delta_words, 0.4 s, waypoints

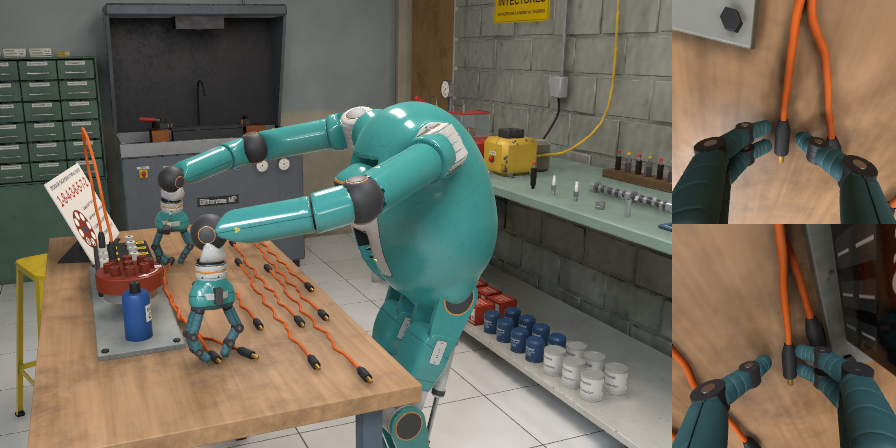R -468 576 1902, -8 99 12, -100 -7 -6, 26, tips 0 -22 145, 12 20 146, -12 21 146. L -245 578 1274, 1 99 -13, 86 6 50, 25, tips 0 21 145, 12 -21 147, -12 -21 146. Base. Camera 595, 0 25 97, 100 1 0

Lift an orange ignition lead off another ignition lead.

R down 5 tipright 1 close 5t500505500i500501501m500498500 L left 1 down 2 tipaway 0 close 8t500496501i500505500m500504500 B500500500
